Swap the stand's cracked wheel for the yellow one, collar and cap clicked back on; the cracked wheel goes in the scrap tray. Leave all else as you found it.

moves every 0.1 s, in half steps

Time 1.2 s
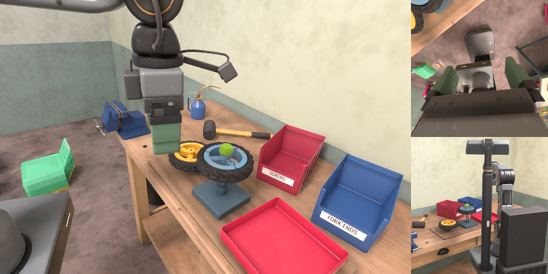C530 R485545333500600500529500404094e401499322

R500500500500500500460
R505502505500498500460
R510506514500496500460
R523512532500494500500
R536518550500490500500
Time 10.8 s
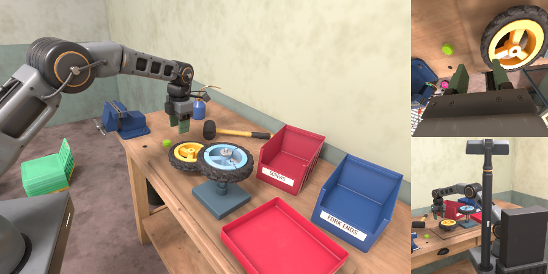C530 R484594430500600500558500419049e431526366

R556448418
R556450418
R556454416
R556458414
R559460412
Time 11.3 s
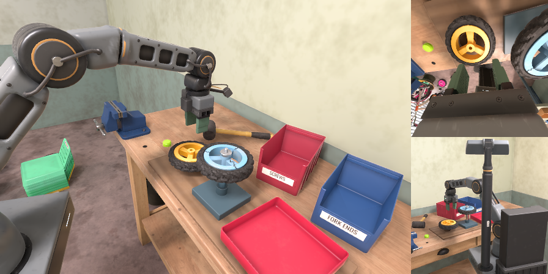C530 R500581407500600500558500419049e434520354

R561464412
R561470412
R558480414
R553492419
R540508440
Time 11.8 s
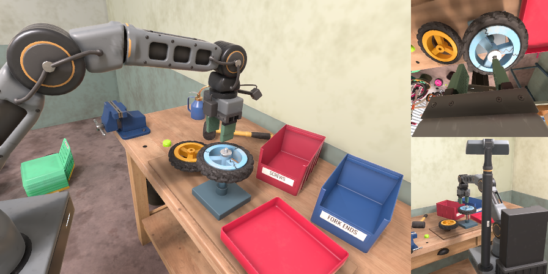C530 R516574384500600500558500419049e440519345

R526522462
R511524483
R503518496
R500508500
hold
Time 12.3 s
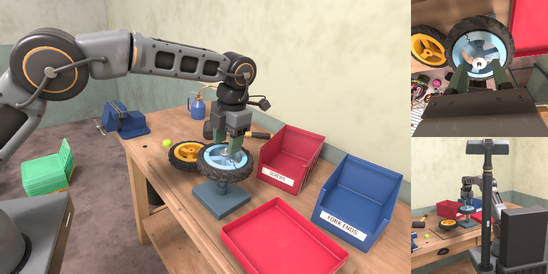C530 R519579379500600500558500419049e442520343

hold
R500508502
R500516502
R500522502
R500524500500500500460
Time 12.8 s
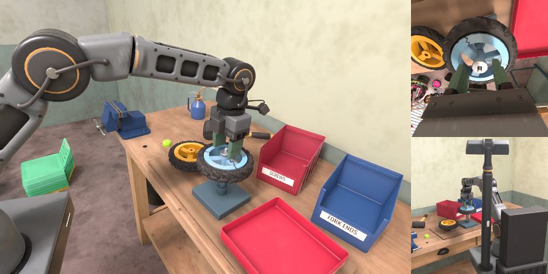C530 R519583379500600500558500419049e443521344

R500518500500500500460
R500508500500500500460
hold
hold
R500500500502500500460
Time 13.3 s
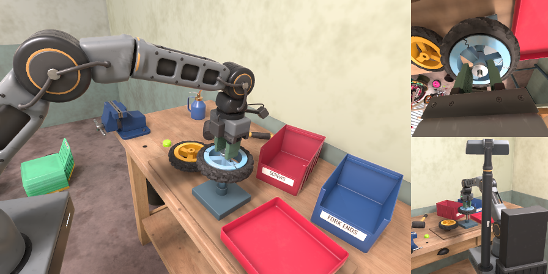C530 R519584379500600500558500419033e443521344

R500500500502500500467
R500500500500500500500
hold
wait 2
R500492500
R500482500
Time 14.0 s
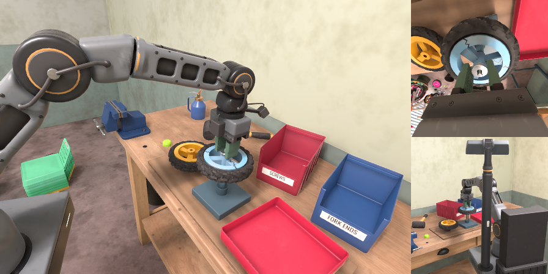C530 R519583379500600500558500419030e443521344

R500468500
R498460502
R488466510
R476476524
R456490546
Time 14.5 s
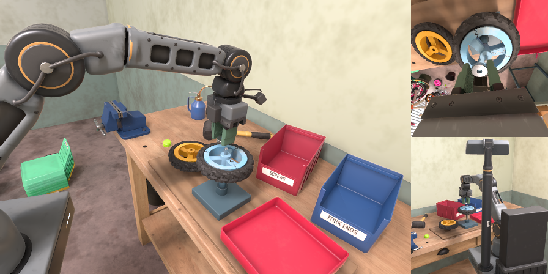C530 R515575383500600500558500419030e440519344

R441504563
R431518574
R429524576
R427530575
R427532575
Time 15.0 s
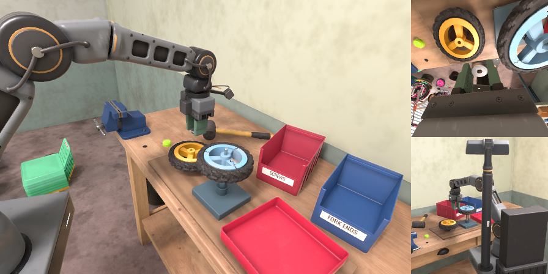C530 R496581403500600500558500419030e432516350

R429536574
R431538574
R432542572
R432544570
R434546570
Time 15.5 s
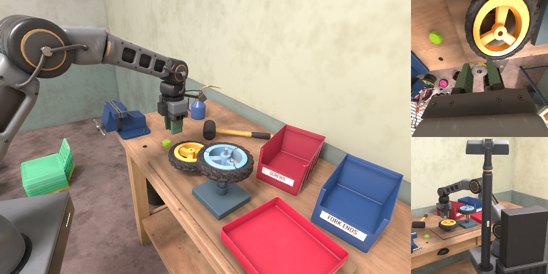C530 R477593423500600500558500419030e426517359

R434550570
R436556569
R439558565
R442566562
R448572557
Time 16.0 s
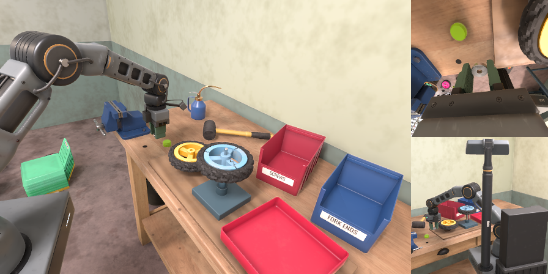C530 R462607439500600500558500419030e422525371

R461578542
R473578528
R488562514
R497542504
R500524498
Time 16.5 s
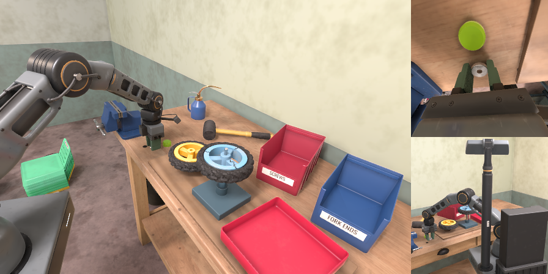C530 R455626446500600500558500419030e422534380

R500516498
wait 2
R500502498500500500519
R500500498
hold
R502498500
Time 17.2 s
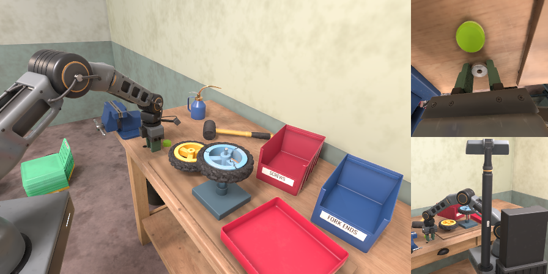C530 R455627446500600500558500419034e422535380

hold
hold
hold
hold
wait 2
R500488500
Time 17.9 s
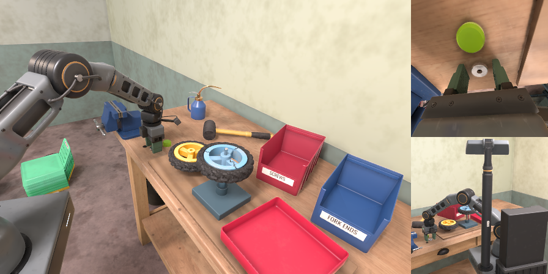C530 R455627446500600500558500419049e422535380

R500474498
R508452491
R517434480
R532422465
R547422449500500500496
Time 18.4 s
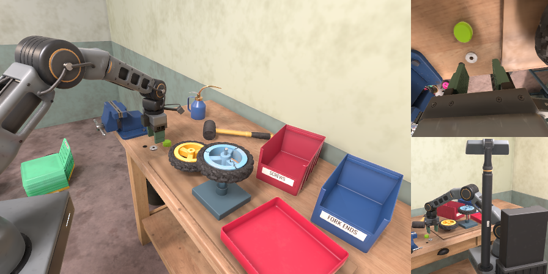C530 R461611441500600501558500419049e422528374

R557426438
R561434435
R563440433
R566444432
R568448428
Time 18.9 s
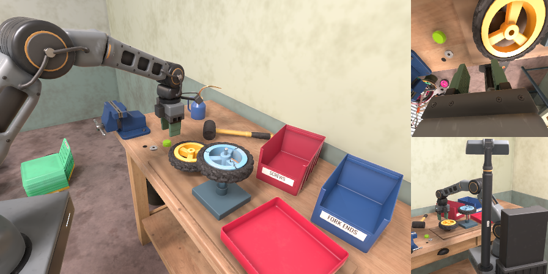C530 R478593422500600501558501419045e425518361

R569452426
R569454426
R571456426
R571460426
R571464424
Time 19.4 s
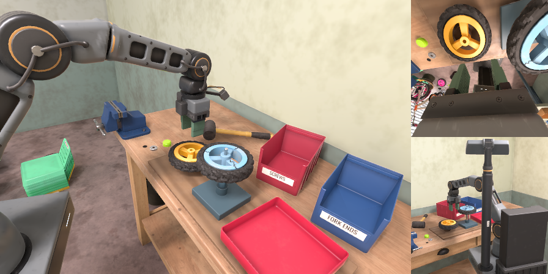C530 R497581402500600501558501419045e431515351

R573466423
R573470423
R571478424
R566488430
R551502447
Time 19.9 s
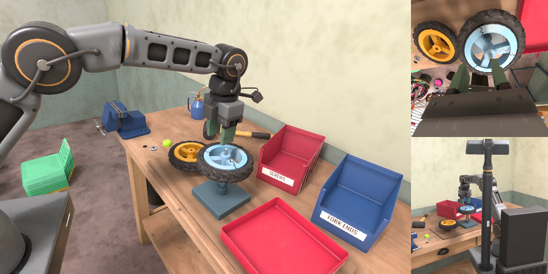C530 R516575382500600501558501419045e439518344

R534514467
R515518484
R505516497
R500510500
hold
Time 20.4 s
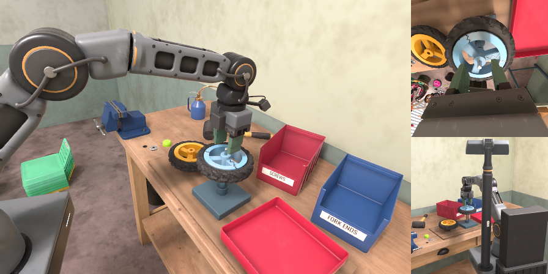C530 R519579379500600500558500419045e442520343

hold
hold
R500510502
R500520502
R500530500
R500532500500500500460
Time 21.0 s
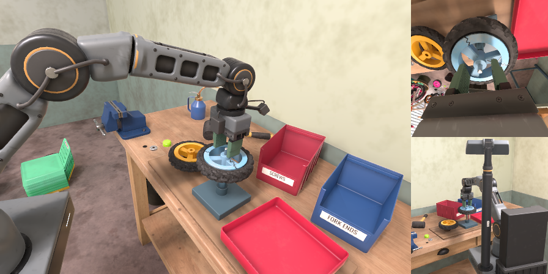C530 R519583379500600500558500419045e443521344

R500524500500500500460
R500512500500500500460
R500504500
R498502500500500500460
R500500500500500500467
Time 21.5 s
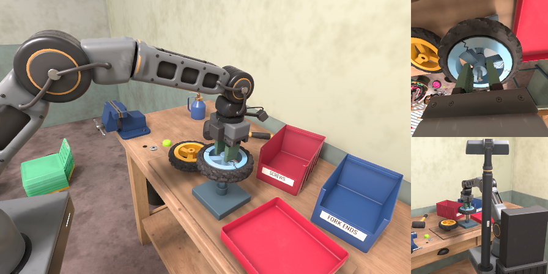C530 R519587379500600500558500419027e443521344

hold
hold
hold
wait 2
R500488500
R498474500
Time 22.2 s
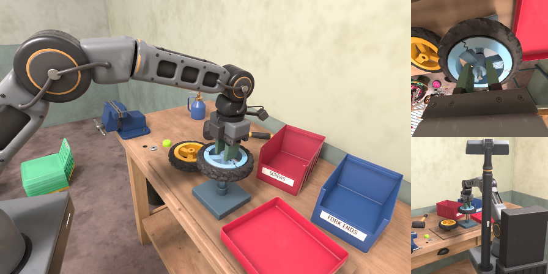C530 R519585379500600500558500419026e443521344

R498456500
R500440500
R500430500
R500424498
R506432491
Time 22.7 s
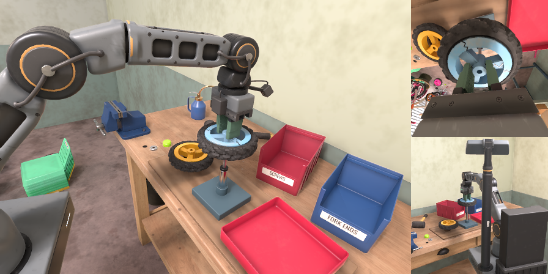C530 R519567379500600500558500419026e442520343

R515448480
R530472462
R543494444
R555516434
R558536428
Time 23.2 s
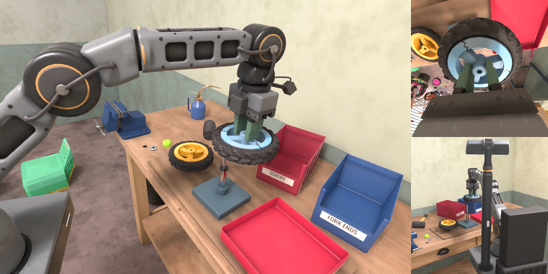C530 R530565365500600500558500419026e449525340

R558550428
R555556432
R553564436
R548570441
R543576446
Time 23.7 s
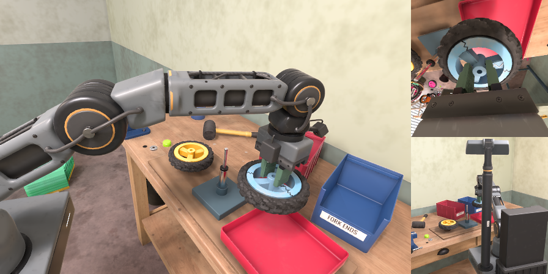C530 R544582348500600500558500419026e460538333

R540580450
R537588457
R530590466
R520588477
R510580485
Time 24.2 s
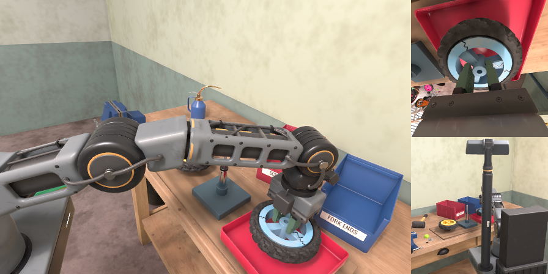C530 R552606338500600500558500419026e467552329

R505564493
R502544498
R500526500
R498514502
hold
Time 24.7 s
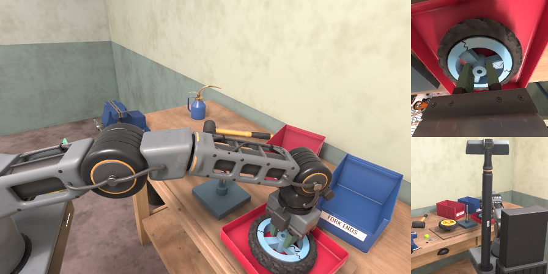C530 R552615338501600500558500419026e468555329

hold
R500502500500500502519
R500500500
R500500500500500500500
hold
